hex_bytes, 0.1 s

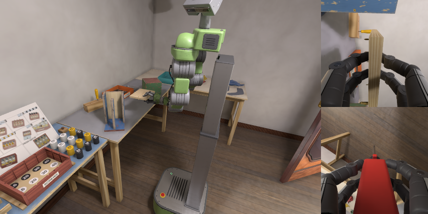R 307 634 1658, 31 92 25, -93 35 -13, 35, tips 19 -24 145, 18 27 146, -18 24 145, -18 -25 145. L -107 608 1337, -94 1 35, -1 -100 0, 8, tips 18 11 145, 18 -13 145, -18 -13 146, -18 10 146. Base. Camera 1620, 2 47 88, 100 -5 0

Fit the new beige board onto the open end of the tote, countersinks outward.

800800800800800800D83800800800800800800800800800800800800800800800800800800FFF800800800800800800800800800800800800800800800
